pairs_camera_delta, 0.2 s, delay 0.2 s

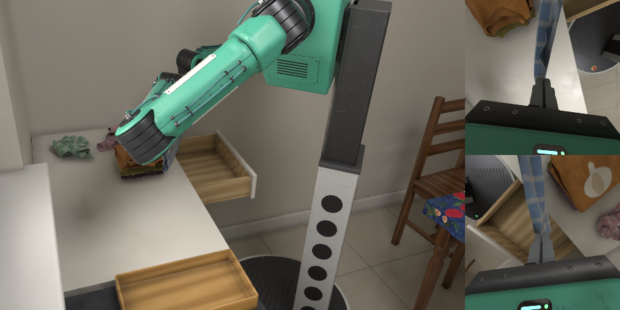R -172 -138 1616, -13 86 49, -98 -19 6, 2. L -202 -22 1401, -12 86 49, 98 18 -7, 2. Base. Camera 1633, 7 -87 -49

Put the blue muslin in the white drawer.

R: position x=+0 y=+0 z=+1 rotation rx=+0.1 ry=+0.1 rz=+0.0 grip=-1 | L: position x=+0 y=+0 z=+0 grip=-1 | base forward=-19 left=-8 turn_left=-11.2
